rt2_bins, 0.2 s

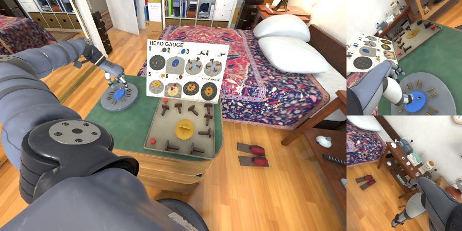R 539 -211 294, -1 0 -100, 80 -60 0, 96, tips 15 -12 123, 21 106 124, 4 106 125, -13 107 122, -28 104 102. L 366 635 102, 0 0 -100, -53 85 0, 39, tips 15 -9 124, 15 -84 126, 6 -43 71, -10 -41 62, -21 -39 56. Base. Camera 109 50 554, 49 41 -77, 64 -77 0

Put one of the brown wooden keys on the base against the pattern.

0 128 128 128 128 128 128 0 128 128 128 128 128 128 128 128 128 128 128 128 128 128 128 122 88 130 129 128 85 149 128 128 128 128 128 128 128 128 129 128 128 129 128 128 129 128 128 128
